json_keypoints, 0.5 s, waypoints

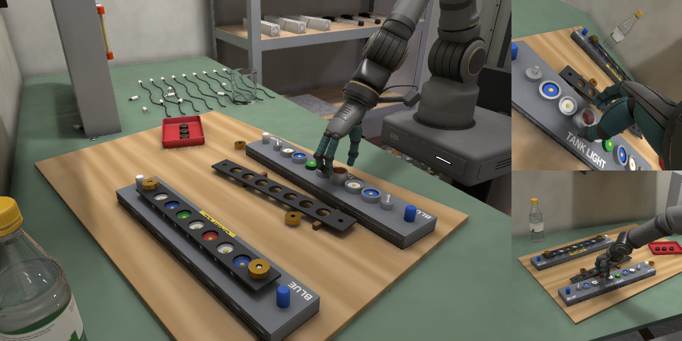R 498 140 75, 1 0 -100, 99 16 1, 45, tips 13 9 105, 17 67 105, 4 68 106. Base. Camera 911 654 411, -38 -80 -47, -90 44 -3
{"arm": {"points": [497.0, 140.3, 194.7, 466.0, 135.2, 74.4, 530.3, 145.4, 75.0], "thumb": [12.8, 9.4, 104.9], "index": [17.4, 66.7, 105.2], "middle": [3.8, 67.6, 105.5]}, "base": [0.0, 0.0, 0.000]}

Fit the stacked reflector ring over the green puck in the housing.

{"arm": {"points": [497.9, 140.9, 182.8, 473.7, 136.5, 62.9, 522.0, 144.5, 62.8], "thumb": [13.0, 17.2, 104.9], "index": [17.4, 57.4, 105.2], "middle": [3.8, 57.2, 105.5]}}
